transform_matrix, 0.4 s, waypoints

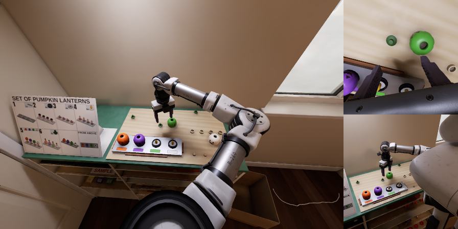R 721 -9 987, 0 -1 -100, 36 -93 1, 74. Base. Camera 253 -8 1449, 73 -7 -68, -9 -100 0
matrix: 0.934 0.357 0.001 0.721 0.357 -0.934 -0.007 -0.009 -0.001 0.007 -1.000 0.987; gripper: 0.074
base: 0.000 0.000 0.000

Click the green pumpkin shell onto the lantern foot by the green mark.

matrix: 0.980 0.200 0.004 0.752 0.200 -0.980 -0.010 -0.055 0.002 0.011 -1.000 0.967
